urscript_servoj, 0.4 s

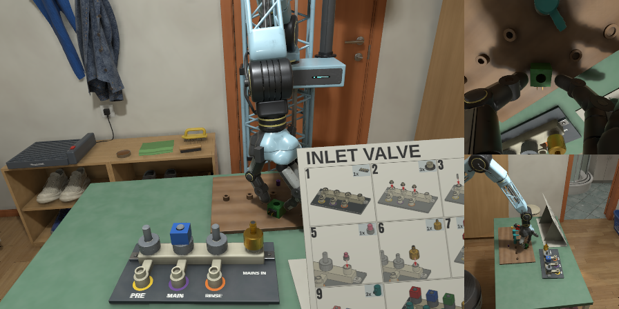R joints 14 44 12 106 -12 29 -52, 709 -35 54, 3 5 -100, 55 84 6, 40, tips 0 -33 176, 30 125 157, 0 30 178, -30 119 162. Torso joints 555. Base. Camera 1335 -63 458, -90 -10 -42, -9 99 -6
servoj([0.2439, 0.7720, 0.2179, 1.8572, -0.2018, 0.5096, -0.9058])
rq_move(188)
set_thumb([0.000, -0.033, 0.176])
set_index([0.030, 0.125, 0.157])
set_middle([0.000, 0.030, 0.178])
set_ring([-0.030, 0.119, 0.162])
set_torso([0.555])
set_base([0.000, 0.000, 0.0000])

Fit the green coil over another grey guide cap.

servoj([0.2402, 0.7883, 0.2120, 1.8568, -0.2066, 0.4905, -0.9028])
rq_move(195)
set_thumb([0.000, -0.030, 0.176])
set_middle([0.000, 0.027, 0.178])
set_ring([-0.030, 0.124, 0.156])
